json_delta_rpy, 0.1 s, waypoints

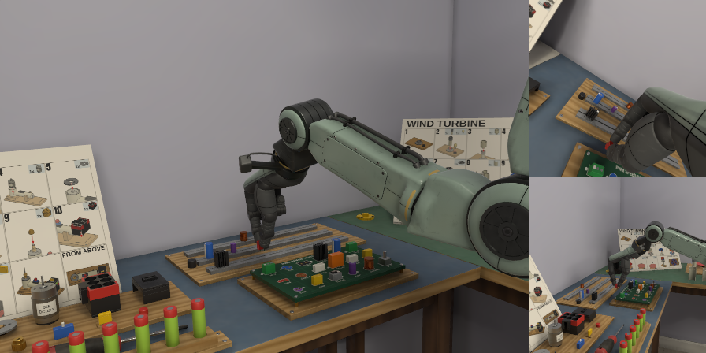R 620 -186 837, 10 -4 -99, 83 -55 10, 0, tips 19 44 148, 22 65 151, 8 53 77, -13 50 69. Base. Camera 130 513 1104, 56 -81 -18, -83 -56 -4

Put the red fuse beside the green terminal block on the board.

{"arm": {"position": {"x": -37.3, "y": 21.8, "z": -9.0}, "rotation": {"roll": -0.1, "pitch": 0.9, "yaw": -0.1}, "thumb": {"thumb_x": 1.2, "thumb_y": 12.0, "thumb_z": -3.9}, "index": {"index_x": 2.1, "index_y": -12.4, "index_z": -4.3}, "middle": {"middle_x": 0.0, "middle_y": 0.4, "middle_z": -0.8}, "ring": {"ring_x": 0.0, "ring_y": 0.3, "ring_z": -1.2}}}
